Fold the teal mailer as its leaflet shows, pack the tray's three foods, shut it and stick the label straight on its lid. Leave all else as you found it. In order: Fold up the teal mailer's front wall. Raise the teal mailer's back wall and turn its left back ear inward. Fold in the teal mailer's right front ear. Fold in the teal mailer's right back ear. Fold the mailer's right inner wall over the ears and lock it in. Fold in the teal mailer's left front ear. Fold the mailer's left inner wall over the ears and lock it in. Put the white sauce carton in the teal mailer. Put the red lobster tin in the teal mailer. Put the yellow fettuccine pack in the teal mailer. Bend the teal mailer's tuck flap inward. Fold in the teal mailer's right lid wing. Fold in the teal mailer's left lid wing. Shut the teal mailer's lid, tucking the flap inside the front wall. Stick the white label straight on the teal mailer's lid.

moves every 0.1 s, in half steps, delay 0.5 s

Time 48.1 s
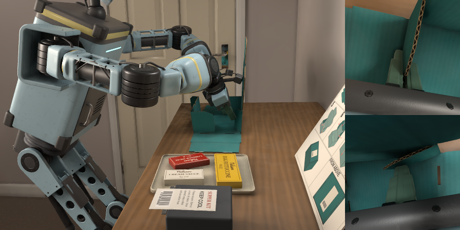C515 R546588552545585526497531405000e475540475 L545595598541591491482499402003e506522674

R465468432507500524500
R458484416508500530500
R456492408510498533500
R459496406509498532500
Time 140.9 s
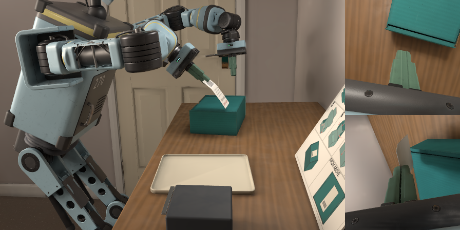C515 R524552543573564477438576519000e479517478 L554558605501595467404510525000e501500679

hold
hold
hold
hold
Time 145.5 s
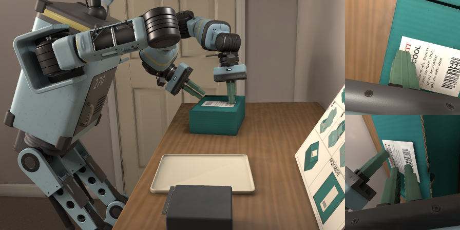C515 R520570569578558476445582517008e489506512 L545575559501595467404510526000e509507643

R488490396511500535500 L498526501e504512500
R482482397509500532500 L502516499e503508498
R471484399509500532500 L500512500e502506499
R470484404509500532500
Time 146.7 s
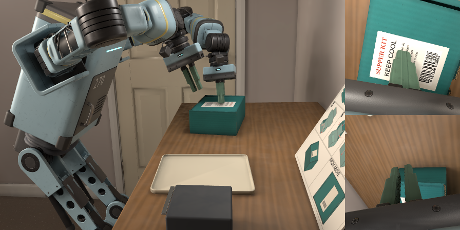C515 R514555521536593489411537527008e457501458 L536574561501595468404510526000e508503649

L500518500
L502520499
L500516500
L498516501
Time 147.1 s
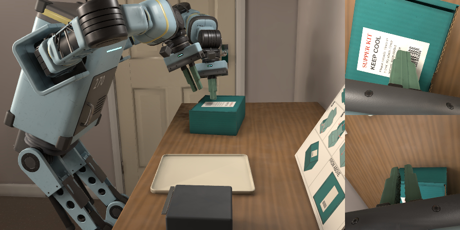C515 R514555521536593489411537527008e457501459 L527572564501595468404510526000e507498652

hold
hold
hold
hold
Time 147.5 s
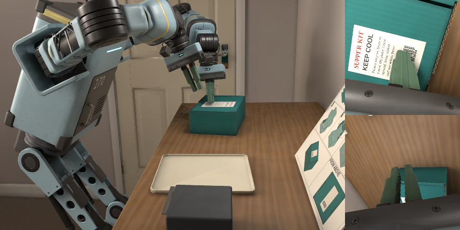C515 R514555521536593489411537527008e457501459 L527575564501595468404510526000e507499653

R500500500500500500540 L500484507500500500540
R500500500500500500540 L504460519500500500540
R500498500500500500540 L511448542501500497540e485470541
R500498500500500500540 L513456566502500496540e480470558
R500500500500500500535 L518462587504498495540e477478571
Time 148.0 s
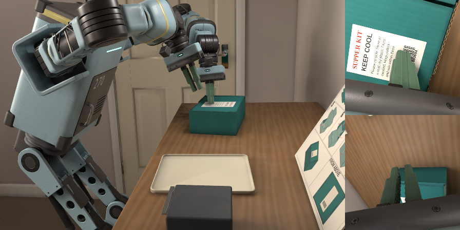C515 R514555521536593489411537527008e457501459 L527576564501595467404510526000e507500653

L521468596505498497537e473486578
L521468601505500497500e470490580
L521468601504500495500e466492577
L521470601506498494500
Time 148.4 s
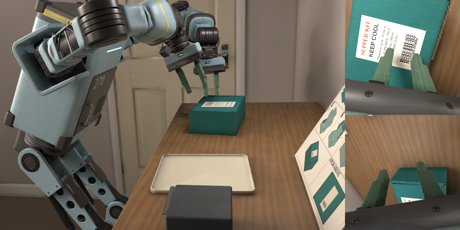C515 R514554521536593489411537527052e457501459 L528568571502595468404511526036e505496658

L520470599506498494500
L521468601504500495500
L519472593505500497500e461502557
L512482557
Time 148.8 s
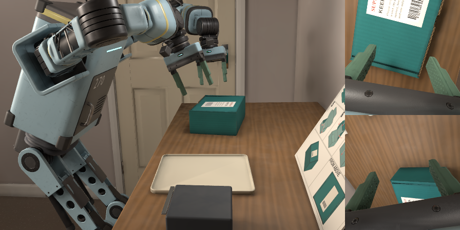C515 R514554521536593489411538527080e457501459 L533561592505595471404513526080e499493674

L504494519
hold
hold
L500500500
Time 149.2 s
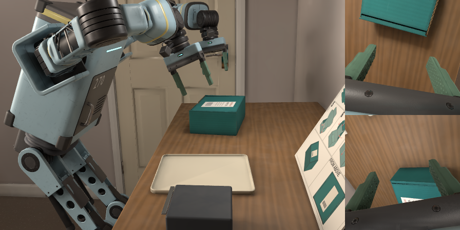C515 R514555521536593489411537527080e457501458 L537554613510596474405517526080e491493690

hold
hold
hold
hold
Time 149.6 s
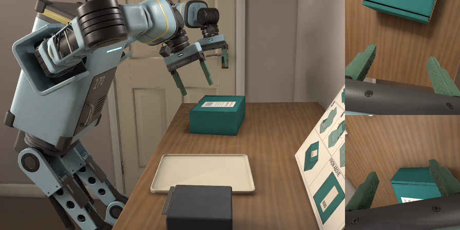C515 R514555521536593489411537527080e457501458 L538552618510596475405516526080e488493694

hold
hold
hold
hold
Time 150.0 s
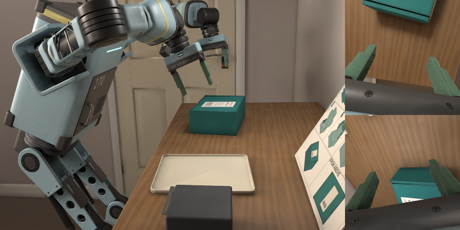C515 R514555521536593489411537527080e457501459 L538552618510596475405516526080e488493694

hold
hold
hold
hold
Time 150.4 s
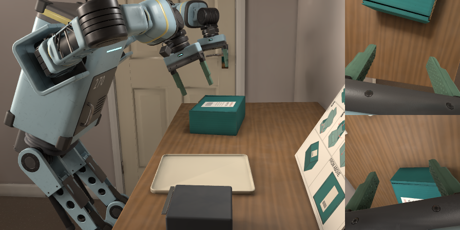C515 R514555521536593489411537527080e457501459 L538552618510596475405516526080e488493694

done
